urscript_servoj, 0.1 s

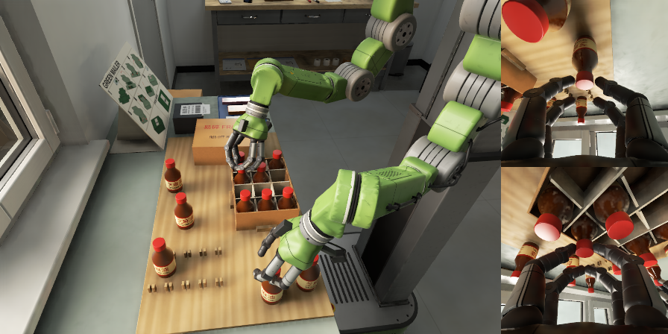R joints -20 -20 43 86 160 101 35, 486 2 909, 33 33 -88, -71 71 0, 21, tips 19 -18 146, 18 19 146, -18 6 142, -18 -6 142. L joints 31 -22 35 99 164 113 8, 454 317 906, 45 -15 -88, 32 95 0, 29, tips 18 23 146, 18 -22 147, -18 -23 147, -18 23 147. Torso joints 775. Base. Camera 538 655 1454, -10 -76 -64, -99 12 1
servoj([-0.3444, -0.3470, 0.7530, 1.5060, 2.7970, 1.7670, 0.6101]) # right
rq_move(212) # right
set_thumb([0.019, -0.018, 0.146]) # right
set_index([0.018, 0.019, 0.146]) # right
set_middle([-0.018, 0.006, 0.142]) # right
set_ring([-0.018, -0.006, 0.142]) # right
servoj([0.5430, -0.3860, 0.6043, 1.7291, 2.8652, 1.9707, 0.1319]) # left
rq_move(196) # left
set_thumb([0.018, 0.023, 0.146]) # left
set_index([0.018, -0.022, 0.147]) # left
set_middle([-0.018, -0.023, 0.147]) # left
set_ring([-0.018, 0.023, 0.147]) # left
set_torso([0.775])
set_base([0.000, 0.000, 0.0000])

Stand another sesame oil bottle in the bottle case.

servoj([-0.3443, -0.3458, 0.7511, 1.5042, 2.7985, 1.7641, 0.6108]) # right
rq_move(210) # right
set_index([0.018, 0.020, 0.146]) # right
set_middle([-0.018, 0.006, 0.141]) # right
set_ring([-0.018, -0.006, 0.141]) # right
servoj([0.5428, -0.3857, 0.6033, 1.7285, 2.8657, 1.9691, 0.1324]) # left
rq_move(239) # left
set_thumb([0.018, 0.013, 0.146]) # left
set_index([0.018, -0.016, 0.147]) # left
set_middle([-0.018, -0.016, 0.147]) # left
set_ring([-0.018, 0.016, 0.147]) # left
